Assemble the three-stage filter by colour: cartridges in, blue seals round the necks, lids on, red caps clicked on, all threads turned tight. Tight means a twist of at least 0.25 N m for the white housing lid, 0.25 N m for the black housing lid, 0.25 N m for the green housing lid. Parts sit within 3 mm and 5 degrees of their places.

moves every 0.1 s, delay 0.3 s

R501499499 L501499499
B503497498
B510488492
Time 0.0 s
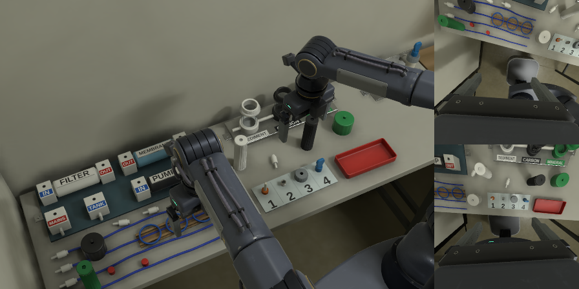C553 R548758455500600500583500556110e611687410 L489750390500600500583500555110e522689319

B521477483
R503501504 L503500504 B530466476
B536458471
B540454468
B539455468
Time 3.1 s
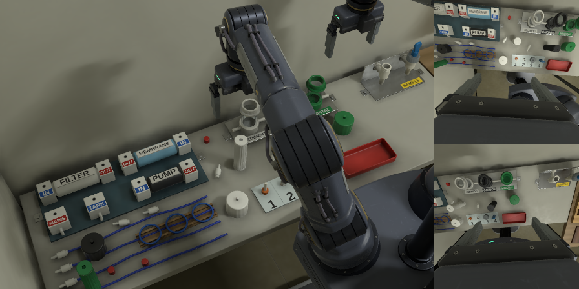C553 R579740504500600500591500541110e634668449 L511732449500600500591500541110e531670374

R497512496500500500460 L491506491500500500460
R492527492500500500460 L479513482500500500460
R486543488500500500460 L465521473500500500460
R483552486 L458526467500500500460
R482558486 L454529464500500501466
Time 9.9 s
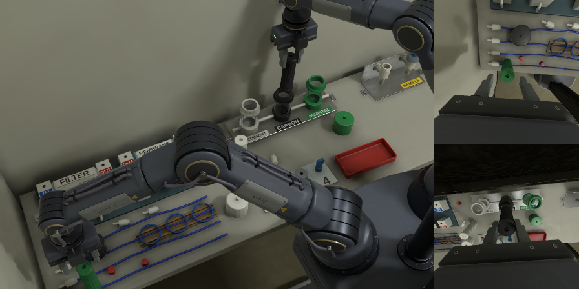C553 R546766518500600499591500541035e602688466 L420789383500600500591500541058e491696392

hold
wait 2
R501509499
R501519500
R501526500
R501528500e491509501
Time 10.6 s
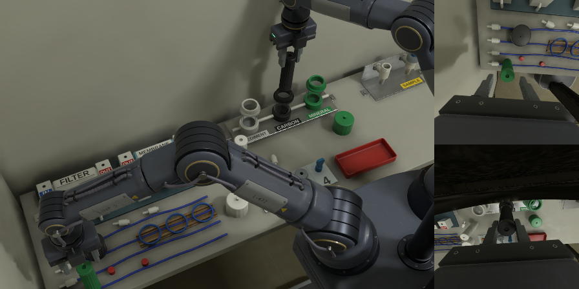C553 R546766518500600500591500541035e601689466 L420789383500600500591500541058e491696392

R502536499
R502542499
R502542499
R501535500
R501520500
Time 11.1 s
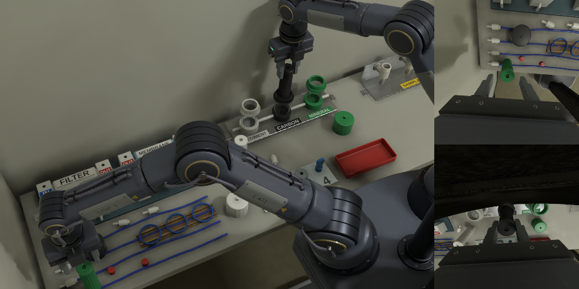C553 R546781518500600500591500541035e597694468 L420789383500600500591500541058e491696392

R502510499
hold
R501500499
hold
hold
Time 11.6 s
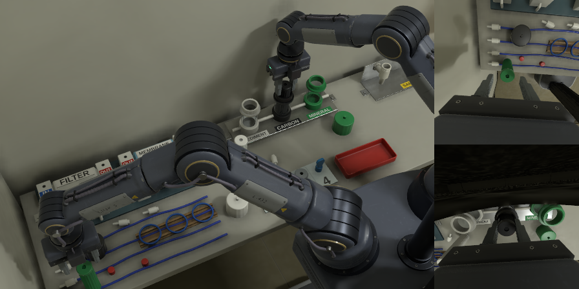C553 R546795518500600500591500541035e594698470 L420789383500600500591500541058e491696392

hold
L502510500
L502520500
L503525500
L502519500
L502511500
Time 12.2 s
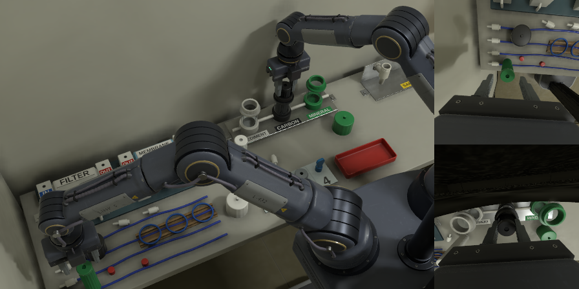C553 R546795518500600500591500541035e594698470 L421792383500600500591500541058e490698393

hold
L502499499
R502499500500500500515 L502499499500500500460
L501499499500500500460
L501499500500500500460
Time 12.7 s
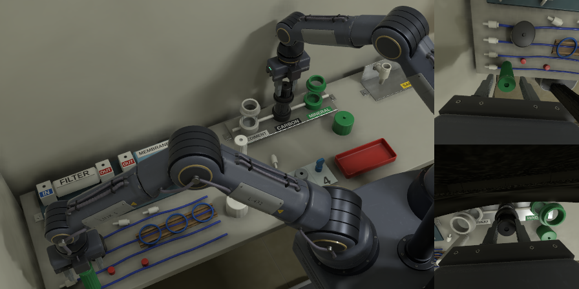C553 R546795518500600500591500541035e594698470 L421799383500600500591500541058e488700393

R501500499
L502498500500500500460
L501498499500500500490
L501498499500500500490
L501499499500500500490
hold
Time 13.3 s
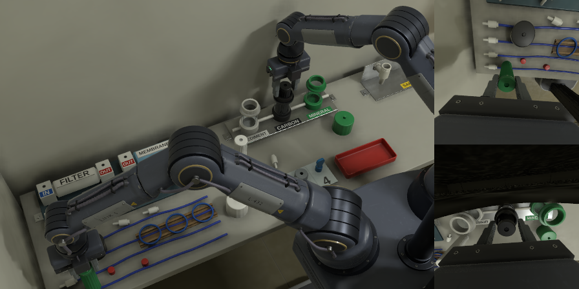C553 R546795518500600500591500541050e594698470 L421799383500600500591500541035e488700393

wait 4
R501484500 L502484500
R504469499501499500530 L502468500
R516458494501498501500 L501449500
R531459488500496500500 L504442501
R547469483500494500500 L515444513
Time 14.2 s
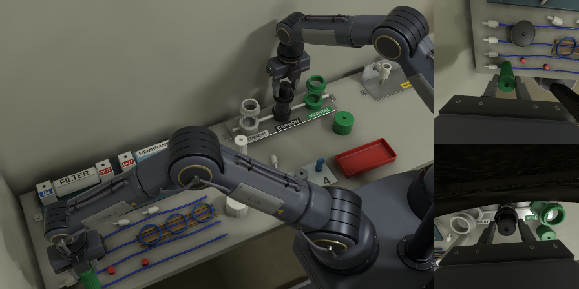C553 R545791518500600500591500541050e596695469 L421796383500600500591500541035e490697393

R559484479500493500500 L529458527
R565493477500493500500 L540475539
R567494477499492500500 L546487545
R566493476499492499500e549476482 L549493547
R566493476500492499500 L550494548
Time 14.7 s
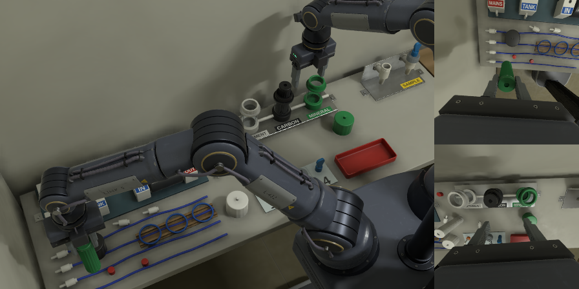C553 R566777511499600500587500549080e616677461 L428772390500600500591500541035e504683392

R565493476500492499500 L549493547
R566494476500492500500 L550493548
R565494477500492500500 L550493548
R560494479500492499500 L549493546
R548495483500494499500 L548494546
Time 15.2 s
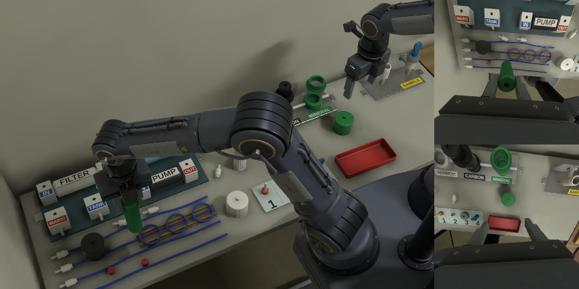C553 R599773499500600500579500561080e646667451 L453768414500600500591501541035e520673389

R536496487500496499500 L548494547
R522497492499498499500 L548494547
R511498496 L548493547
R505499499 L549493548
L549494547
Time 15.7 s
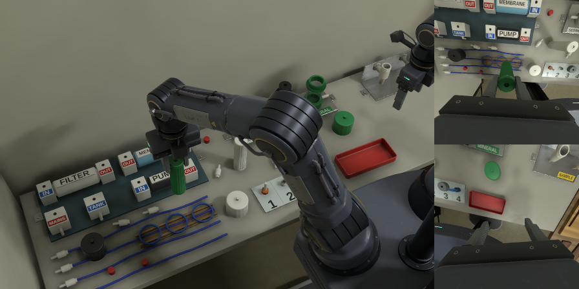C553 R624771490499600500572500569080e671669444 L478765438500600499591501541035e525671387

L550494548
L549494548
L548494546
L548494547
L549494547
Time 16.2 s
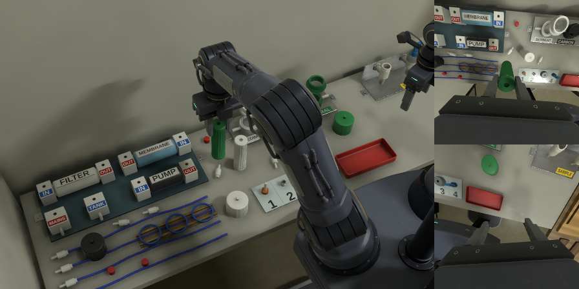C553 R626771489500600500572500570080e672669443 L503762463500600499591501541035e525671397

L548495547
L548495546501500500500
L549495547
L548495546
L547496546
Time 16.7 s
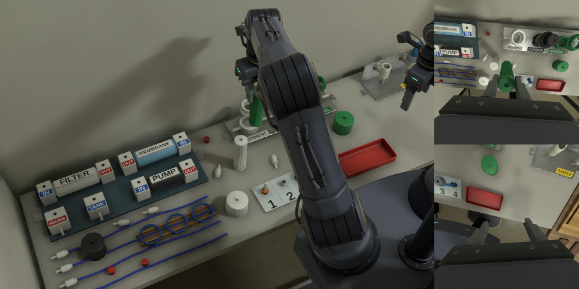C553 R626771489500600500572500570080e672669443 L528760487500600499591500541035e530674417

L548497547
L548500547
L545506544
R500499498 L542512541
L533515532
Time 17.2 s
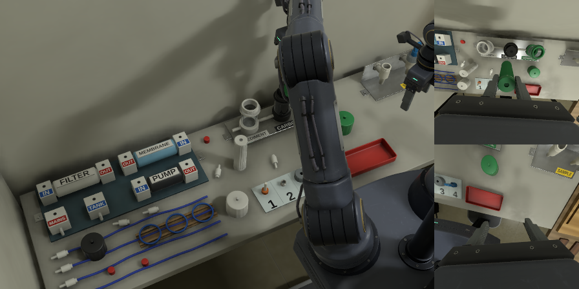C553 R626771489500600500572500570080e672669443 L553758512500600499591500541035e542682439

L523514522
L513509512
L507504505
L501500501
L500499500
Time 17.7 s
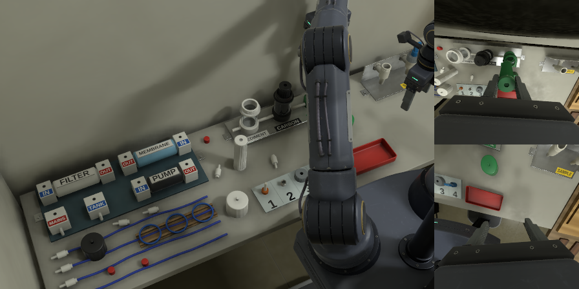C553 R626771489500600500572500570080e672669443 L571765529500600500591500541035e553695454

hold
hold
hold
hold
L499499498
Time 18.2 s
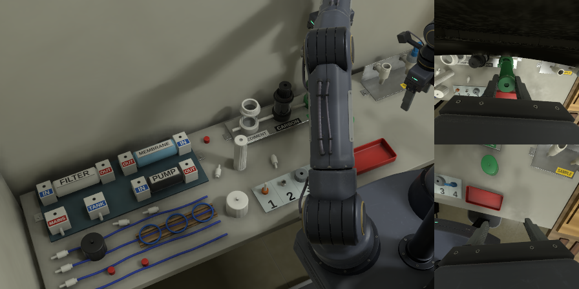C553 R626771489500600499572500570080e672669443 L571766530500600500591500541035e554695454

R498499498 L498499497
hold
L498499498
hold
R500500498
hold
L499507499
L499516499
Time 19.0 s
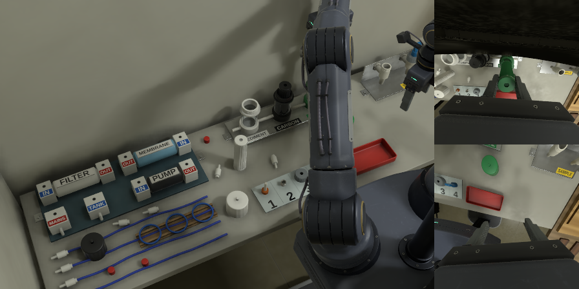C553 R626771489500600499572500570080e672669443 L571766530500600500591500541035e553695454

L498524499
L499527499
L499535499
L499542499
L499542499
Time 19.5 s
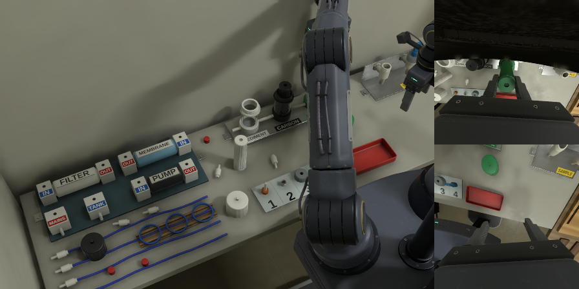C553 R626771489500600499572500570080e672669443 L570775530500600500591500541035e553697456

L500536499
L500524498
L499512498
L499503499
hold
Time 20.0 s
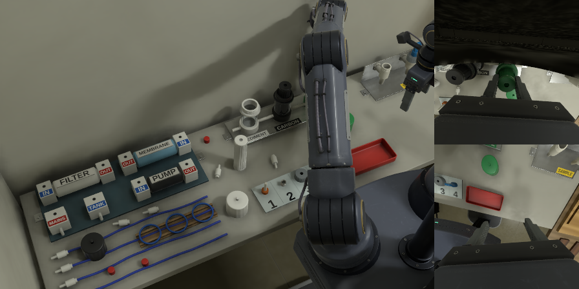C553 R626771489500600499572500570080e672669443 L571794530500600500591500541035e553703460

hold
L500499499500500500515
hold
hold
hold
hold
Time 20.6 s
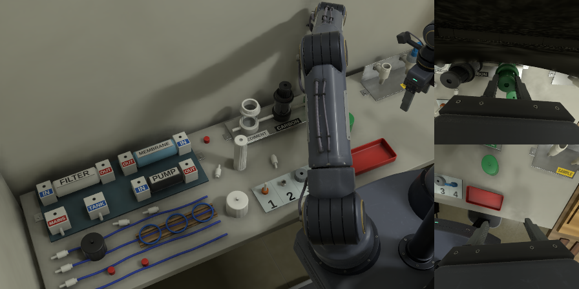C553 R626771489500600499572500570080e672669443 L570795530500600500591500541036e553704461

L499488498
L499474498500500500508
L492463491
L482462481
L468475468
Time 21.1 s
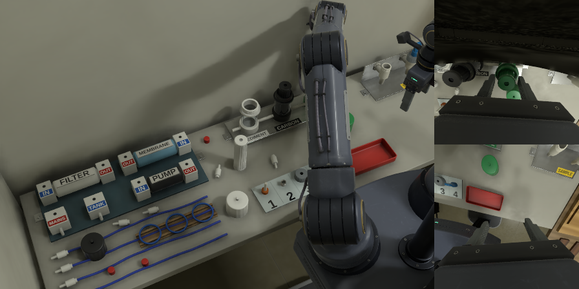C553 R626771489500600499572500570080e672669443 L570790530500600500591500541058e553702459

L459492458
R499499499 L454505453
L453507452
L454507453500500500500
L453506452
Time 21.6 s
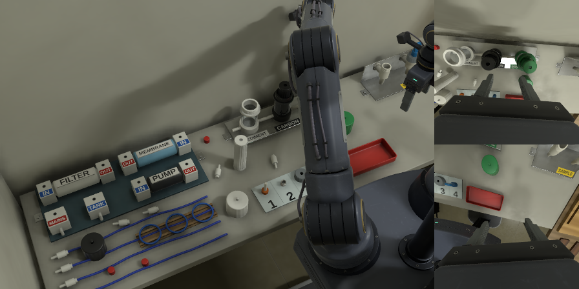C553 R625771489500600499572500570080e672669443 L552782512500600500591500541058e542687445

L453506452
L453506452
L455507454
L458506457
L464506463
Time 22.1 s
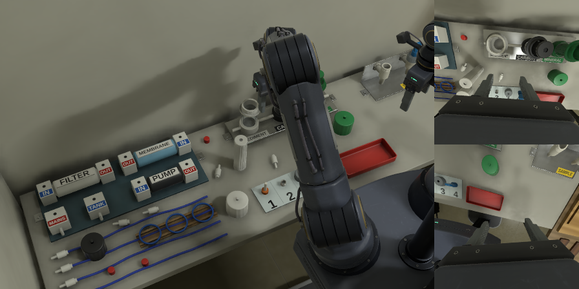C553 R625771489500600499572500570080e672669443 L530785490500600500591500541058e529679427

L475505473
L485504484
L492503491
hold
hold
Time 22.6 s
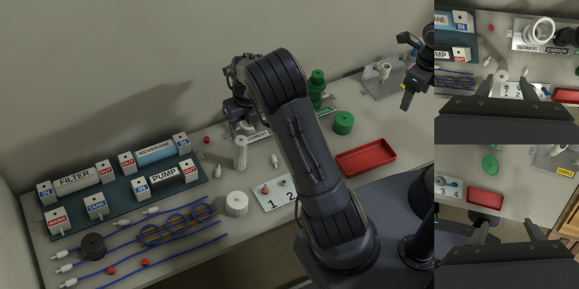C553 R625771489500600499572500570080e672669443 L514788474500600500591500541058e522677417

L500500499
L500500499
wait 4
L501499500
hold
hold
hold
L501512499
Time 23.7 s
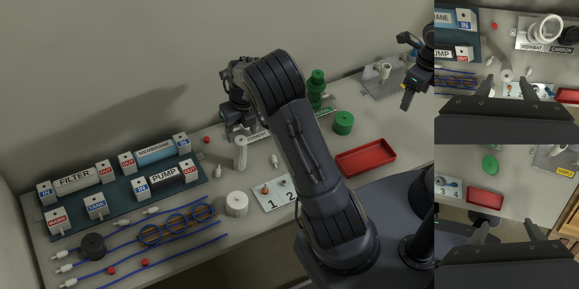C553 R625771489500600500572500570080e672669443 L513789474500600500591500541058e522677417

L501523499
L501527498
L500522498
L500512498
hold
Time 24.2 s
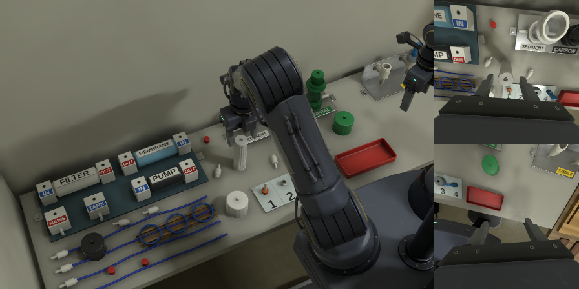C553 R625771489500600499572500570080e672669443 L513796474500600500591500541058e521680422

hold
L501499500500500500460
L501499500500500500460
L501499500500500500460
L500499499500500500460
L500500499500500500460
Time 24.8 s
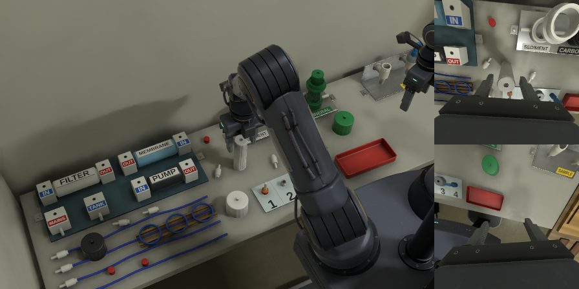C553 R625771489500600500572500570080e672669443 L513799474500600500591500541058e521681424

hold
hold
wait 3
L500487499
L500473499
L501456499
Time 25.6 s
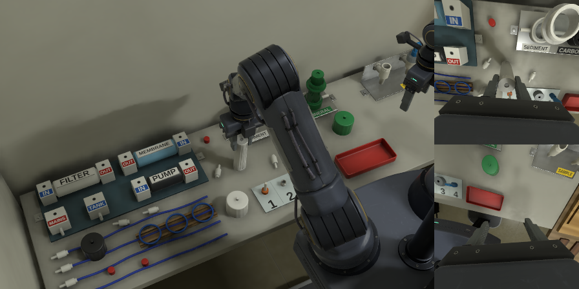C553 R625771489500600500572500570080e672669443 L513799474500600500591500541035e520681424

L501448500
L502443508
L504447518500500500500
L508459534
L511473548
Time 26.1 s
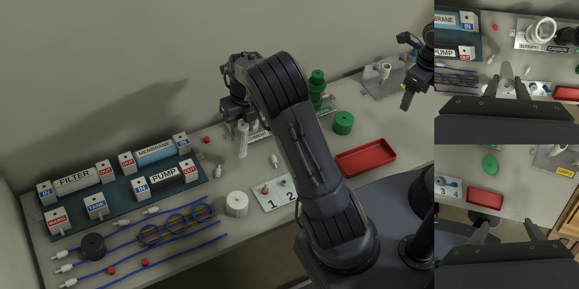C553 R625771489500600500572500570080e672669443 L513778475500600500591500541035e524674412

L513488553
L513495551
L510499541
L507499530
L504499517
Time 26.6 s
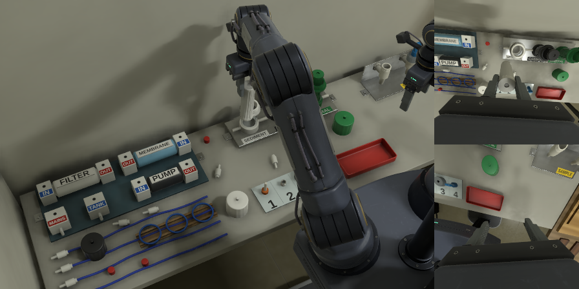C553 R625771489500600500572500570080e672669443 L519766497500600499591500541035e527678425

L502499508
L501500502
L501500501
hold
L500499499
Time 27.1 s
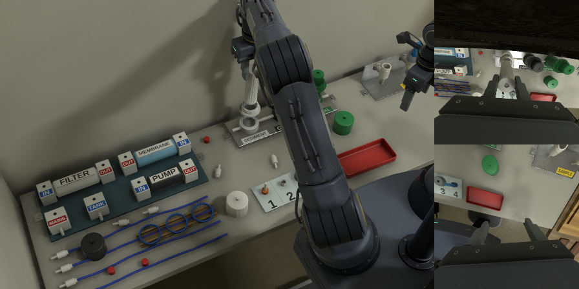C553 R625771489500600500572500570080e672669443 L521766507500600500591500541035e528682433

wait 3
L499509499
L499519499
L499526499
L500529499
L500537499
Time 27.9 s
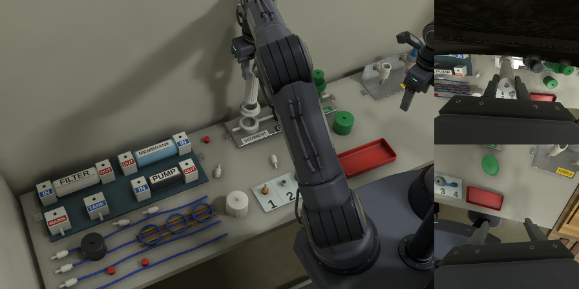C553 R625771489500600500572500570080e672669443 L521768507500600500591500541035e528683434

L500543499
L500541499
L500534499
L501522499
L500510499
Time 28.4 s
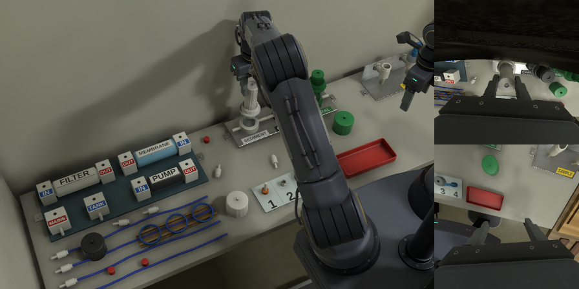C553 R625771489500600500572500570080e672669443 L521787507500600500591500541035e526689440

L500503499
hold
hold
L501500499500500500516
hold
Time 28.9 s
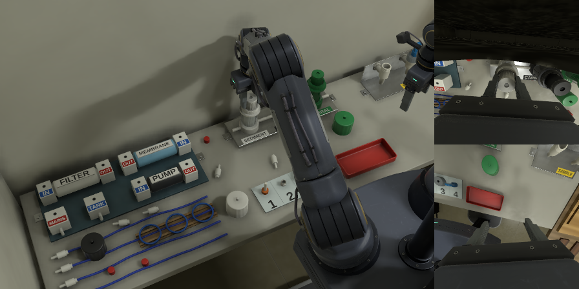C553 R625771489500600500572500570080e672669443 L521795507500600500591500541035e526691443

hold
L500500499
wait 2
L500496499
L500484499
L499471497500500500468
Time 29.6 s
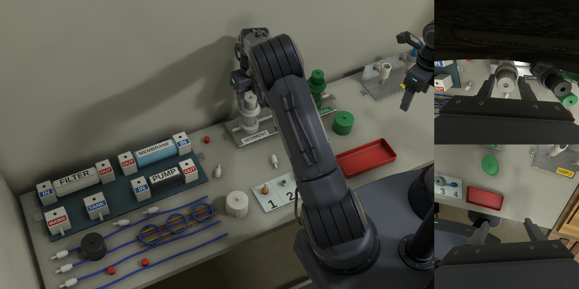C553 R625771489500600499572500570080e672669443 L521795507500600500591500541051e526691443

L492462487
L482462475
L470476461
L462493451
L458502446
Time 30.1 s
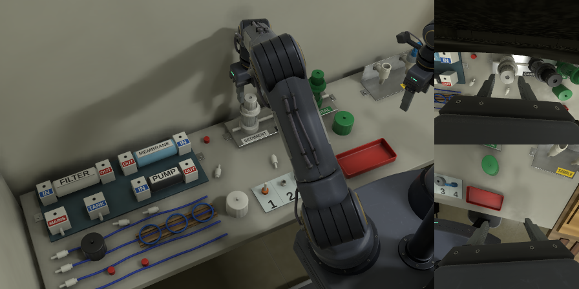C553 R625771489500600499572500570080e672669443 L517781502500600500591500541035e525685434

L458503445
L458502444500499500500
L459502445
L458504446
L459507447
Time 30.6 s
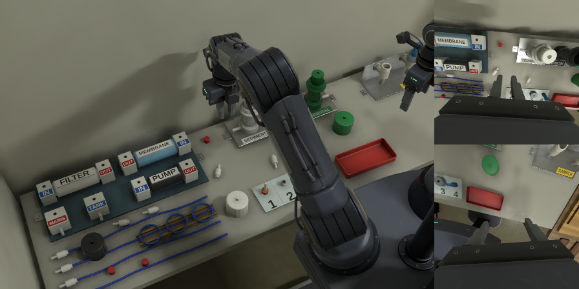C553 R625771489500600499572500570080e672669443 L499780479500600500591500541019e518678415

L460511448
L460516447
L461520448
L462522449
L461523449
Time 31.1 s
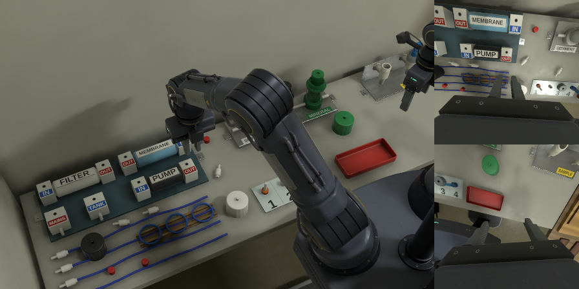C553 R625771489500600499572500570080e672669443 L477784452500600500591500542019e514677402

L462522450
L464523452
L466525455500499501500
L476526469
L486525481
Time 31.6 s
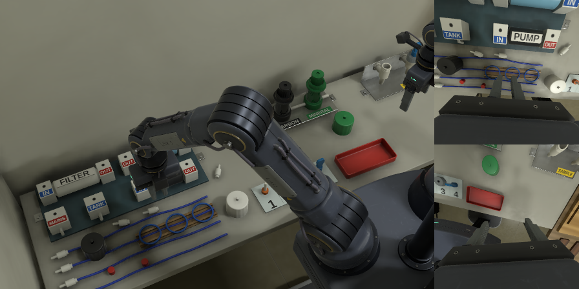C553 R625771489500600500572500570080e672669443 L457796426500600500591500542019e504684398

L495517492
L499508497
L501502500500500500500
hold
L501499500
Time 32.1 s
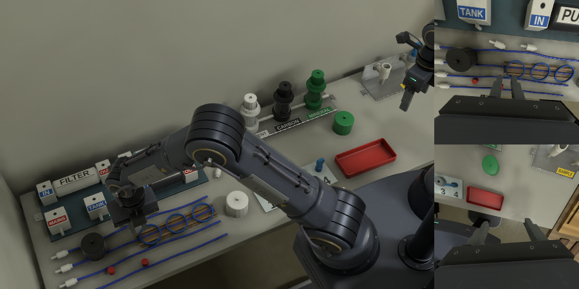C553 R625771489500600500572500570080e672669443 L447808415500600500590500543019e496690397

hold
hold
L501512500
L501524500
L502531500
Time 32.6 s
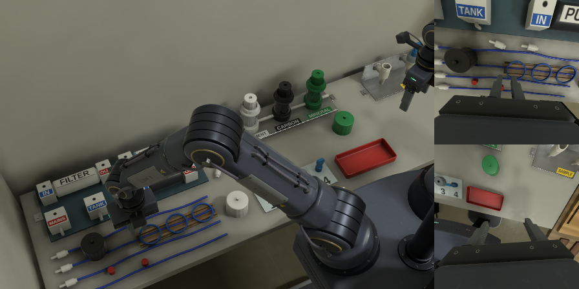C553 R625771489500600500572500570080e672669443 L447808415500600500590500543019e496691397

L501527500
L501518500
L501509499
L502503499
hold
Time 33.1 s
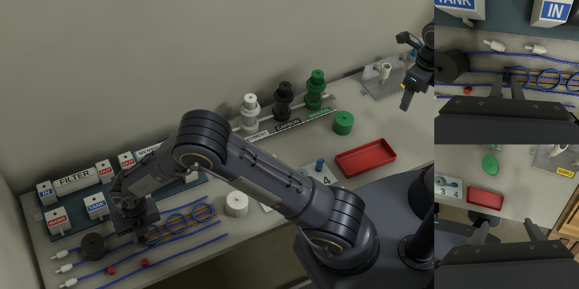C553 R625771489500600500572500570080e672669443 L447821415500600500590500543019e490698400

L501499500
L501499500500500500482
hold
hold
hold
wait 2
